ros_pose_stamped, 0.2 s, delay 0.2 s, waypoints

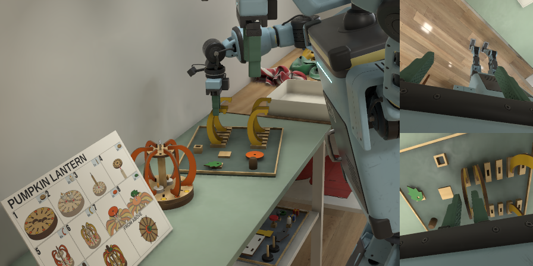R 377 -571 140, -1 0 -100, -19 -98 0, 19. L 322 288 531, 0 0 -100, 0 -100 0, 110. Base. Camera 407 1362 812, 1 -93 -36, -100 0 -5
right_pose: {position: {x: 0.3768, y: -0.5708, z: 0.1403}, orientation: {x: 0.995, y: -0.097, z: -0.002, w: 0.002}}
right_gripper: {position: 0.0194}
left_pose: {position: {x: 0.3225, y: 0.2877, z: 0.5308}, orientation: {x: -1.000, y: 0.000, z: -0.001, w: 0.001}}
left_gripper: {position: 0.1100}
base: {forward: 0.0000, left: 0.0000, turn_left: 0.000}

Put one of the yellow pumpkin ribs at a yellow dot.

right_pose: {position: {x: 0.3769, y: -0.5706, z: 0.1408}, orientation: {x: 0.995, y: -0.097, z: -0.006, w: 0.005}}
right_gripper: {position: 0.0004}
left_pose: {position: {x: 0.3226, y: 0.2880, z: 0.5311}, orientation: {x: -1.000, y: 0.000, z: 0.000, w: 0.000}}
base: {forward: 0.0000, left: 0.0004, turn_left: 0.001}
